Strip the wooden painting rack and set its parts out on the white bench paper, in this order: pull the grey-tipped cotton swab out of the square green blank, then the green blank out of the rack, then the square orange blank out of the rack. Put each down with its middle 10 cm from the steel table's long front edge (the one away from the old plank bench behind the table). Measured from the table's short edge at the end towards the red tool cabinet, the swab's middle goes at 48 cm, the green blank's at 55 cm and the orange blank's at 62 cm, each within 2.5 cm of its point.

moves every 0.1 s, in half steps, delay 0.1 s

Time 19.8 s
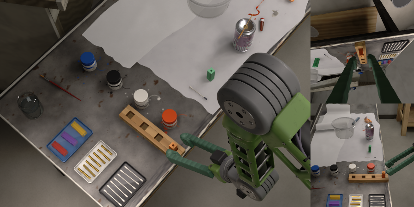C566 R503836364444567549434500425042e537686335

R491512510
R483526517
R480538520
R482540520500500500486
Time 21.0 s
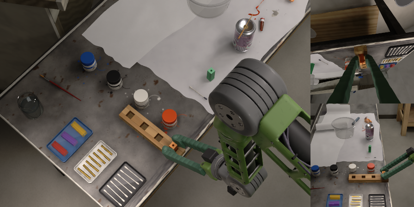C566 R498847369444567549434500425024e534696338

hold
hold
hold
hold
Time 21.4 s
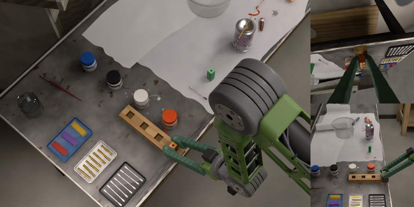C566 R498847369444567549434500425017e534696338

hold
hold
hold
R500484500
R501468502
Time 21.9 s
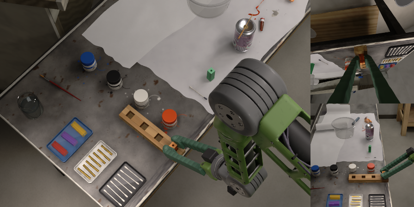C566 R498847369444567549434500425017e534696338

R503452503500502500500
R507440512501502502500
R520438537501506504500
R537444567501512504500
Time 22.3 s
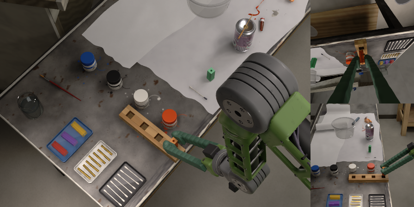C566 R499837370444566550434500425017e538686336

R549466586500514504500
R552488596497514503500
R556500599497512503500
R557500598498512501500
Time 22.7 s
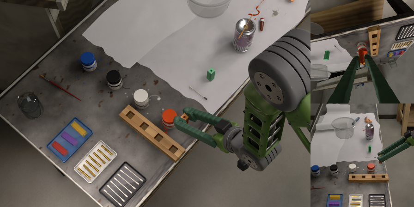C566 R508829387447565554427497432017e552679343

R557500598498510501500
R556500599499510498500
R557502598499508498500
R557502596501506497500
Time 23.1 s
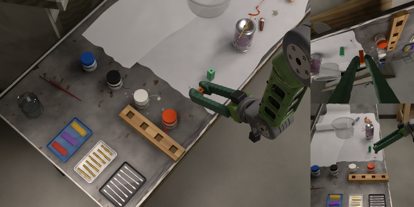C566 R519829406450566556423495436017e566679353

R557502596503506497500
R555506597503506497500
R553520591502504495500
R550536584502504495500
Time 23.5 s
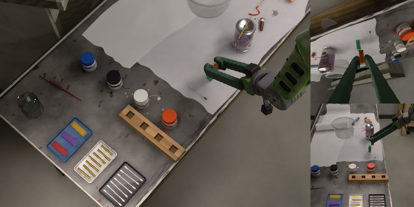C566 R533830430453566559420497440017e579682359

R535548562503506497500
R521554539501504497500
R511548517
R506536504
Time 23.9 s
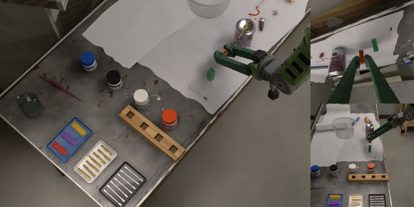C566 R541839444456566560419499442017e584693366

R502518499500502500500
hold
hold
R497510499
